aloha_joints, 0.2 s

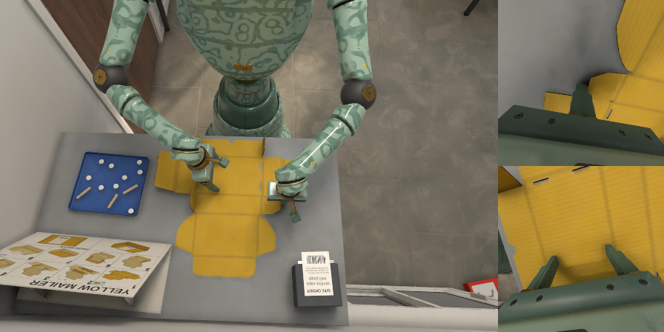R joints 57 26 -75 86 90 -82 -14, 463 -67 17, -1 31 -95, 100 2 0, 88. L joints 60 20 -68 65 88 -101 73, 536 152 15, -1 0 -100, 2 -100 0, 0. Torso joints 361. Base. Camera 833 69 1029, -37 -3 -93, -6 100 -1
[1.054, 0.342, -1.193, 1.137, 1.538, -1.754, 1.282, 0.00, 0.992, 0.460, -1.307, 1.494, 1.575, -1.428, -0.244, 0.80, 0.361, 0.000, 0.000, 0.000]

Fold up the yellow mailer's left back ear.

[1.069, 0.331, -1.193, 1.141, 1.553, -1.777, 1.305, 0.00, 0.972, 0.448, -1.311, 1.463, 1.550, -1.402, -0.273, 0.80, 0.360, 0.000, 0.000, 0.000]
